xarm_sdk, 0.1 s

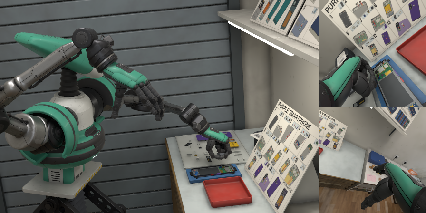R 415 -413 1301, 0 0 -100, 100 0 0, 96, tips 15 -12 123, 21 106 124, 4 106 125, -13 107 122, -28 104 102. L 502 278 898, 1 0 -100, -97 -25 -1, 0, tips 17 -40 106, 19 -51 108, 7 -44 65, -10 -42 58, -22 -41 53. Base. Camera 797 -1554 1650, -26 93 -27, 96 25 -9
right.set_servo_cartesian([414.5, -412.6, 1300.9, -179.8, 0.0, 90.0])
right.set_gripper_position(850)
right.move_thumb(14.9, -12.0, 123.1)
right.move_index(21.1, 105.6, 124.2)
right.move_middle(3.9, 106.3, 125.3)
right.move_ring(-12.5, 106.7, 121.6)
right.move_little(-28.1, 104.4, 102.2)
left.set_servo_cartesian([502.3, 277.5, 898.3, -179.5, -0.2, -75.4])
left.set_gripper_position(0)
left.move_thumb(17.1, -39.6, 106.3)
left.move_index(19.2, -50.6, 107.9)
left.move_middle(6.9, -44.2, 65.2)
left.move_ring(-10.2, -42.0, 58.4)
left.move_little(-22.0, -41.0, 52.8)
base.move(0.0, 0.0, 0.0)

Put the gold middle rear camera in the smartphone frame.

right.set_servo_cartesian([414.7, -412.8, 1300.8, -179.8, 0.0, 90.0])
left.set_servo_cartesian([498.5, 282.5, 900.0, -179.5, -0.2, -77.9])
left.move_thumb(18.1, -36.6, 106.3)
left.move_index(19.2, -55.6, 107.9)
left.move_middle(5.9, -45.2, 68.2)
left.move_ring(-10.2, -42.0, 60.4)
left.move_little(-22.0, -41.0, 54.8)
